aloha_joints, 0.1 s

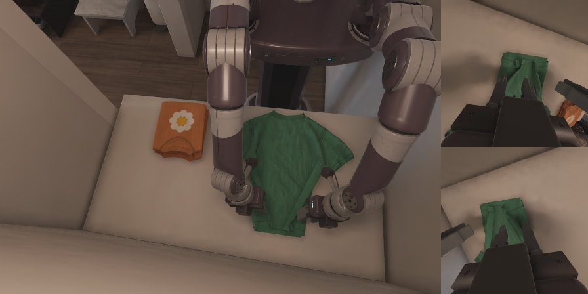R joints -5 47 37 55 31 36 -19, 572 -77 97, 13 32 -94, 1 -95 -32, 34. L joints -5 74 -21 92 37 31 -25, 575 73 95, 14 -32 -94, 0 -95 32, 34. Torso joints 769. Base. Camera 677 -88 916, -32 -14 -94, -15 98 -9
[-0.091, 1.289, -0.364, 1.599, 0.649, 0.533, -0.438, 0.36, -0.085, 0.815, 0.641, 0.957, 0.548, 0.633, -0.330, 0.36, 0.769, 0.000, 0.000, 0.000]

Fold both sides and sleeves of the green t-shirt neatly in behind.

[-0.084, 1.235, -0.350, 1.664, 0.563, 0.521, -0.384, 0.36, -0.072, 0.749, 0.660, 1.030, 0.472, 0.621, -0.287, 0.36, 0.769, 0.000, 0.000, 0.000]
